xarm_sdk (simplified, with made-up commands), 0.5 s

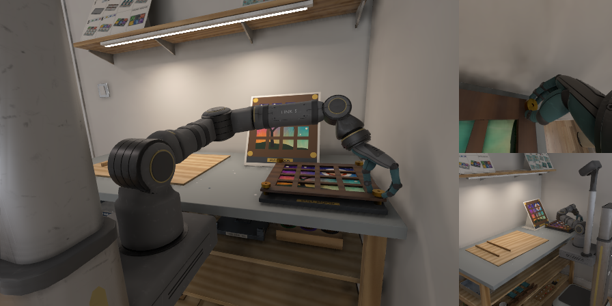R 297 -470 48, 0 -1 -100, -56 -83 0, 20, tips 9 22 104, 18 55 105, 3 55 105. Base. Camera -296 -329 273, 91 36 -22, 35 -93 -6
arm.set_servo_cartesian([296.6, -469.9, 48.1, 179.8, -0.3, -34.3])
arm.set_gripper_position(214)
arm.move_thumb(9.4, 22.5, 103.9)
arm.move_index(17.9, 55.3, 105.0)
arm.move_middle(3.2, 55.4, 104.6)
base.move(0.0, 0.0, 0.0)

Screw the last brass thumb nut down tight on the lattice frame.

arm.set_servo_cartesian([297.0, -469.9, 47.7, 179.8, -0.3, -34.5])
arm.set_gripper_position(548)
arm.move_thumb(12.0, 6.8, 104.0)
arm.move_index(17.5, 72.1, 105.1)
arm.move_middle(3.2, 71.9, 104.6)
base.move(0.1, 0.0, 0.0)
